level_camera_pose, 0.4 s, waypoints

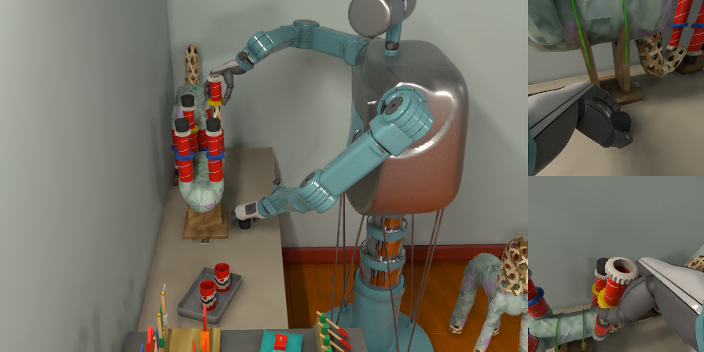R -153 702 1706, -26 89 -38, -83 -1 56, 46, tips 15 15 124, 21 75 126, 4 76 125. L -63 1104 1610, -7 82 57, 99 0 12, 48, tips 15 -15 125, 22 -78 126, 4 -77 126. Base. Camera 1133, 0 50 87, 100 0 0
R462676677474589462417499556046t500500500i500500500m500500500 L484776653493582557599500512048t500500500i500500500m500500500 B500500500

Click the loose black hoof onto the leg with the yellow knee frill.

R462682676474589462417499556032t500511499i500494499m500495499 L485776652493582557599500512023t500493500i500509500m500508500
